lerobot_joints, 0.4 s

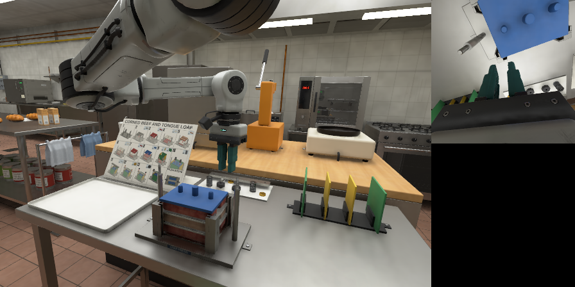R joints -95 72 99 126 -70 -94 -33, 603 154 198, 0 -1 -100, -3 100 -1, 20. Torso joints 584. Base. Camera 86 -158 400, 81 55 -22, 57 -82 3
{"j1.pos": -94.9, "j2.pos": 71.5, "j3.pos": 98.7, "j4.pos": 125.6, "j5.pos": -70.3, "j6.pos": -93.7, "j7.pos": -33.0, "grip.pos": 21, "t1.pos": 584.3, "forward.pos": 0.0, "left.pos": 0.0, "turn_left.pos": 0.0}

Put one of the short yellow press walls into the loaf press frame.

{"j1.pos": -74.8, "j2.pos": 69.1, "j3.pos": 92.8, "j4.pos": 116.5, "j5.pos": -70.4, "j6.pos": -96.7, "j7.pos": -45.4, "grip.pos": 21, "t1.pos": 585.7, "forward.pos": 0.1, "left.pos": -0.2, "turn_left.pos": 0.0}
